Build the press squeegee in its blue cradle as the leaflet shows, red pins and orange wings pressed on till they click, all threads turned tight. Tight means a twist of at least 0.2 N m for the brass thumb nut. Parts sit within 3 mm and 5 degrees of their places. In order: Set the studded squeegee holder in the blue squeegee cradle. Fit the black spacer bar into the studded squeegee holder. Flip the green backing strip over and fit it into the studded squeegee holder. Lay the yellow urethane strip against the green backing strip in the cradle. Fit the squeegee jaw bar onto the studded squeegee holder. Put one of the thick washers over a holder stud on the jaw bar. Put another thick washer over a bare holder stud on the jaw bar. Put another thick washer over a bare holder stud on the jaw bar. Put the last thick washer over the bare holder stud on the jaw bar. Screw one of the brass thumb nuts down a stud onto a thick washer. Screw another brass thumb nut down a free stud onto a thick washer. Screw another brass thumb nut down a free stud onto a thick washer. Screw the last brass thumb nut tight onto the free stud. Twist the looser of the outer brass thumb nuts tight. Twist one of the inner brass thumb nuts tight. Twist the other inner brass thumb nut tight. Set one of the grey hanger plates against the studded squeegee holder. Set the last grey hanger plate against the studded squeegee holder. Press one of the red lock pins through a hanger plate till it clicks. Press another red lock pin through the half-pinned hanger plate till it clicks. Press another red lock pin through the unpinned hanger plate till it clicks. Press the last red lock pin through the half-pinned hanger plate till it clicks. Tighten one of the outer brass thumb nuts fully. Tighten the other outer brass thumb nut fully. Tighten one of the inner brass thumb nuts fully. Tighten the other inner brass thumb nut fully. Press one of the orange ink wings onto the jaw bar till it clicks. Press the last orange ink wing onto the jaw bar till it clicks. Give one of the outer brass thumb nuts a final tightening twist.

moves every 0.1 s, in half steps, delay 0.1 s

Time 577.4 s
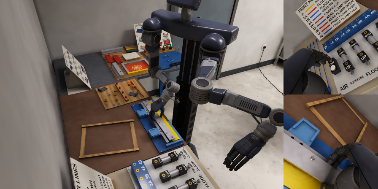C537 R525739507502600501408502460036t515522624i523572625m506572625r490543556l478542551e525700592 L600684386500600500591500541096t515512623i521394624m504394625r487393622l472396602e564631435

hold
R500498503
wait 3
R500500503t500511498i500495499m500495499
Rt500502500i500499500m500499500
Rt500499500i500501500m500501500
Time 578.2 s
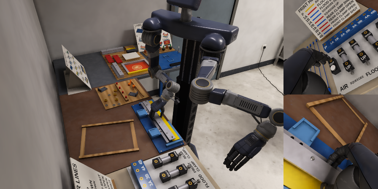C537 R525739507502600501408502460036t515521624i523572625m506572625r490543556l478542551e525700592 L600684386500600500591500541096t515512623i521394624m504394625r487393622l472396602e564631435

Rt500498500i500503500m500503500
Rt500497500i500504500m500504500
Rt500494500i500506500m500506500r500499501l500499501
Ri500506500m500506500r500500503
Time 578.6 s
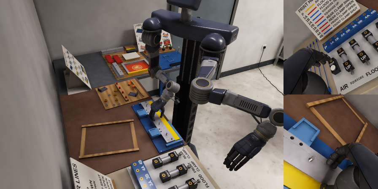C537 R525739507502600501408502460039t515520624i523574625m506574625r490543556l478542551e525700592 L600684386500600500591500541096t515512623i521394624m504394625r487393622l472396602e564631435

Rt500497500i500506500m500505500r500499504l501498505
Rm500504500r500497504l501499503
Ri500501500r500498506l501499506
Ri500499500r500500504
